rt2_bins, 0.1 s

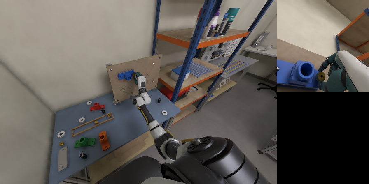R 640 -337 1145, 100 -1 0, -1 -31 95, 8, tips 8 31 124, 21 63 125, 7 44 74, -10 41 65, -21 40 59. Base. Head -30 42. Camera 65 -46 1544, 64 -37 -67, -50 -87 0

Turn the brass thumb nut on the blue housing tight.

0 128 128 128 128 128 128 255 129 128 129 127 128 129 128 128 128 128 128 128 128 128 128 128 128 128 128 128
